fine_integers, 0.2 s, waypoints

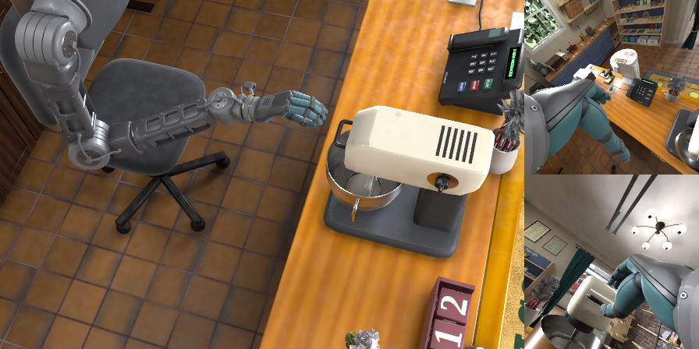R 601 -158 312, 91 -3 -41, 41 -1 91, 42, tips 15 18 124, 21 75 125, 4 75 125, -12 76 122. L 602 110 664, 5 -23 -97, -55 -82 17, 96, tips 15 12 123, 21 -106 124, 4 -106 125, -13 -107 122. Camera 789 -991 1593, -18 45 -87, 96 27 -6
60145,-15784,31218,15269,14829,9621,4163,1520,1826,12405,2097,7460,12537,401,7516,12504,-1244,7611,12181,60226,10964,66353,28077,-8315,1701,9600,1504,1198,12309,2111,-10566,12424,398,-10620,12530,-1256,-10689,12155

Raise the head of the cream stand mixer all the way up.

60714,-15798,30918,15272,14829,9624,3272,1520,2326,12405,2097,6960,12537,401,7016,12504,-1244,7111,12181,60224,10956,66357,28077,-8316,1701,9600,1504,1198,12309,2111,-10566,12423,398,-10620,12530,-1256,-10689,12155
